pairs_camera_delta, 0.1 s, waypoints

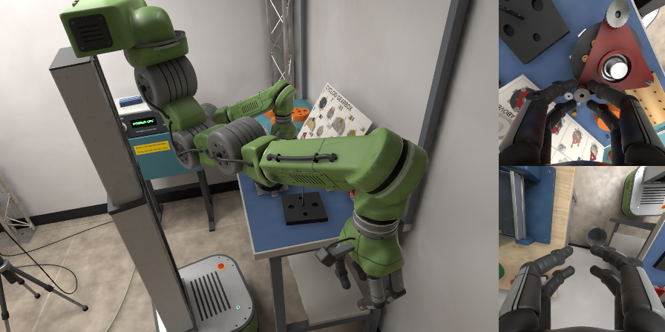R 192 206 519, 10 82 56, -38 -48 79, 25, tips 18 -20 146, 18 21 146, -18 21 146, -18 -20 147. L 137 -36 1173, 11 82 56, -85 -22 48, 15, tips 19 15 147, 18 -15 147, -18 -16 147, -18 16 147. Base. Camera 759, -11 -82 -56

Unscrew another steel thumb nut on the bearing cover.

R: position x=-1 y=+0 z=+1 rotation rx=+0.0 ry=+0.0 rz=-0.1 thumb thumb_x=+0 thumb_y=+0 thumb_z=+0 index index_x=+0 index_y=+0 index_z=+0 middle middle_x=+0 middle_y=+0 middle_z=+0 ring ring_x=+0 ring_y=+0 ring_z=+0 | L: position x=+0 y=+1 z=+0 rotation rx=+4.4 ry=+34.8 rz=+23.7 grip=+1 thumb thumb_x=+0 thumb_y=+1 thumb_z=+0 index index_x=+0 index_y=+0 index_z=+0 middle middle_x=+0 middle_y=+1 middle_z=+0 ring ring_x=+0 ring_y=-1 ring_z=+0 | base forward=+0 left=+0 turn_left=+0.0
